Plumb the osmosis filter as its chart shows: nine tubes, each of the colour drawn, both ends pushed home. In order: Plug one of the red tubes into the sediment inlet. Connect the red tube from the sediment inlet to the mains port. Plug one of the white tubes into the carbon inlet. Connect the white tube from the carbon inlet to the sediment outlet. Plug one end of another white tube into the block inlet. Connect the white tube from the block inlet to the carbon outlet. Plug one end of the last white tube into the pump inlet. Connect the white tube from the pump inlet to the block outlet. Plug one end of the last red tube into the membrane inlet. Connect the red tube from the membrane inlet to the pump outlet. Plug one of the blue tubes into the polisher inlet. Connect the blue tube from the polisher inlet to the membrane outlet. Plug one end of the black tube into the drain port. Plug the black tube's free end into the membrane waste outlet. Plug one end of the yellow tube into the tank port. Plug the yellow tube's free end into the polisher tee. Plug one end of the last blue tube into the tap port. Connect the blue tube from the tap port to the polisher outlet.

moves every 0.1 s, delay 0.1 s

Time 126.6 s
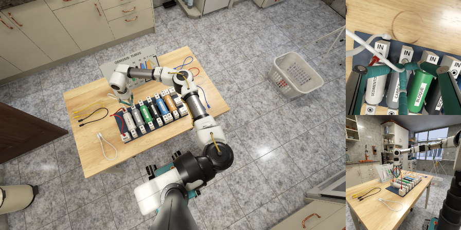C569 R424753367499600500599501516001t500494697i507504698m494502698e511665356

R502526500t500547475i442469461m555471460
Rt500542480i447471468m550473467
Rt500538482i451473472m547475471
R500520500t500534486i456476478m541478477
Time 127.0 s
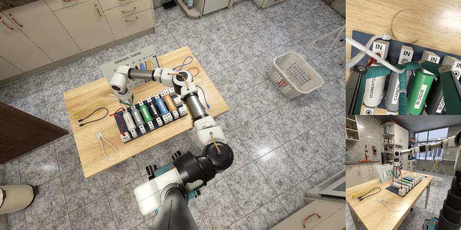C569 R423755368499600500599501516000t500496696i508503696m495501697e509667357

R500512500t500529488i461479482m536480481
R501503500t500523492i467482487m530483486
R501502500t500518494i473485491m524486490
R501502499t500514496i478488494m519489493
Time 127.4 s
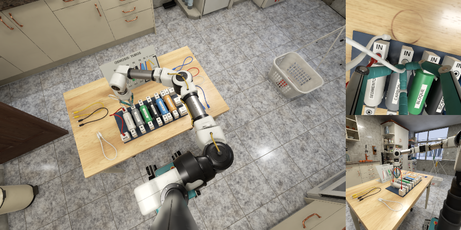C569 R423754368499600500599500516000t500497698i509505697m495503698e510666356

Rt500515494i477487492m521489491
R500505499t500517493i475486491m522488490
Rt500518493i474486490m524487489
Rt500519492i472485489m525486488
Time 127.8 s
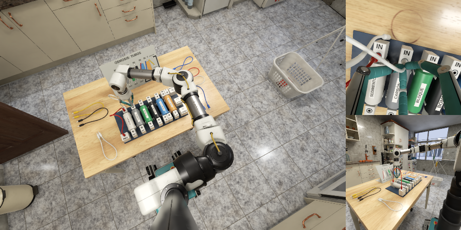C569 R424753367500600500599500516000t500496699i509504698m494502699e511666356

R500502499t500520491i471484488m526486487
R500497499t500521491i470484487m527485486
R500495499t500522490i469483486m529484485
Rt500523489i467482485m530484484
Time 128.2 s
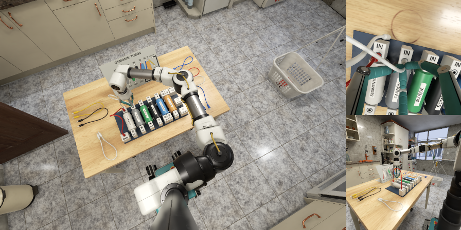C569 R424753367500600500599500516000t500496699i509504698m494502699e511665355

R500499499t500524489i466482485m531483484
R500505499t500525488i465481483m532482482
Rt500527487i464480482m534482481
R500502499i463480481m535481480
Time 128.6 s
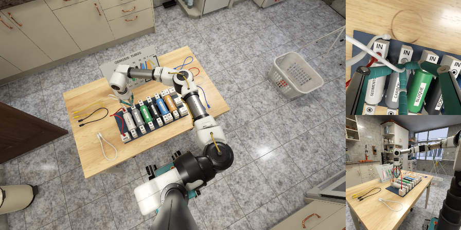C569 R424753367500600500599500516000t500496699i509504698m494502699e512665355

R500500499t500524489i466482484m531483483
Rt500511494i480490492m517491491
Rt500496499i497499499m500501498
Rt500490500i503503501m494505500
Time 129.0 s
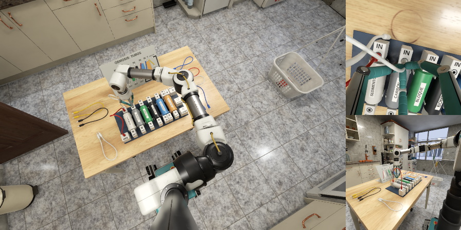C569 R425753367500600500599500516001t500495699i509503698m494502699e512665355

R499500499t500490501i503505502m493506501
Rt500490502
Rt500496501m498501501
Rt500501500i501500500
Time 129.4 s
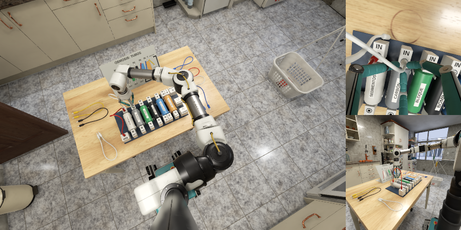C569 R425753366500600500599500516016t500484700i512507700m488507700e512665355

R500494498t500496500i505502500m495503500
R500487499t500491500i509505500m491505500
R499477499
R499468499
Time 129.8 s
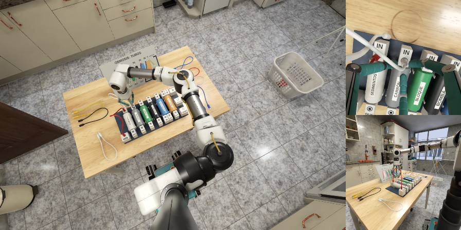C569 R425751366500600500599500516029t500478700i518511700m482510700e512664355

R500464499500502500500t500503500i498498500m502499500
R501463500500506500500
R503468502500513500500t500504500
R505473505500520499500
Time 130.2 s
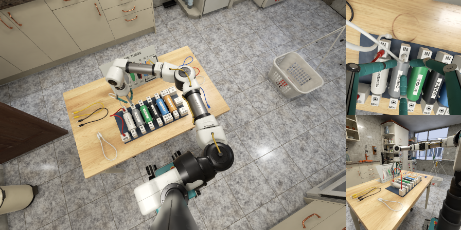C569 R425740367500600500599500512029t500479700i518510700m482510700e513659356

R508479509500527499500
R510484512500533500500
R512487514500538500500
R513489515500540500500
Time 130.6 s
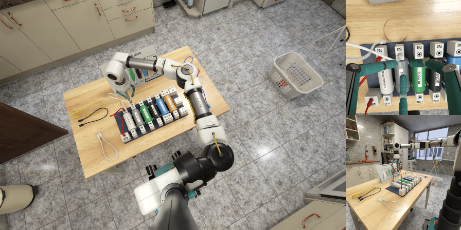C569 R428733370500600500598500480027t500480700i518510700m482510700e515655357

R514489516500541500500
R514489516500541500500
R513489515500540500500
R513489515500540499500
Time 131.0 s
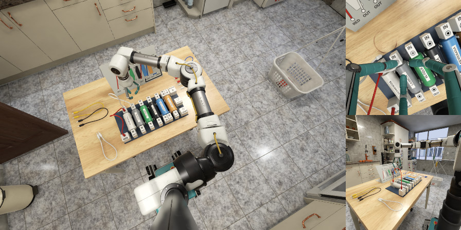C569 R433729376500600500574500433027t500480700i518510700m482510700e520653358

R512490513500538499500
R510491512500535499500
R508493509500528500500
R505494506501521500500
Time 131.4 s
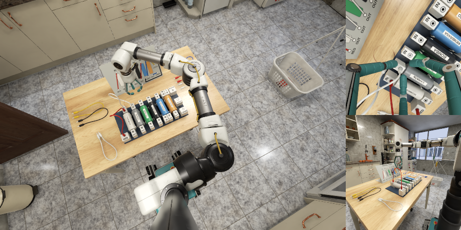C569 R436727381500600499545499411027t500480700i518510700m482510700e522652358

R503496503501513500500
hold
hold
R500499498500501500500
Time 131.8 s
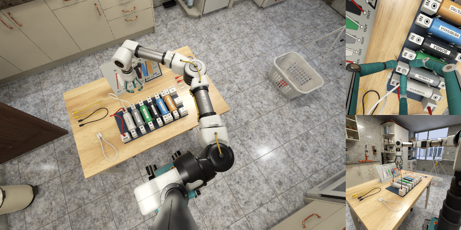C569 R437726382500600500531500405027t500480700i518510700m482510700e523652359

hold
hold
R499488499501496499500
R499477501502491498500
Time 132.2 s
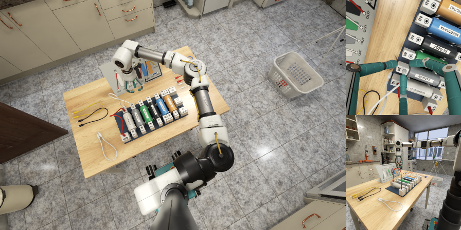C569 R437726382500600500530500405027t500480700i518510700m482510700e523652359

R498467502503484496500
R498464503504478495500
R498467505505472493500
R498471507506468491500
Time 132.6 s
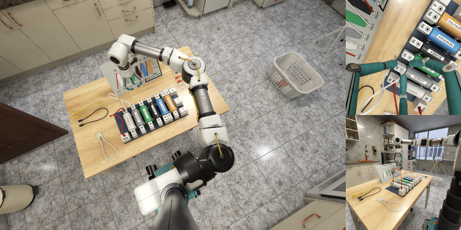C569 R437716384504600504548501412027t500480700i518510700m482510700e521646358

R498477508506466490500
R498482508505465489500
R498487509504465488500
R498490509503465487500
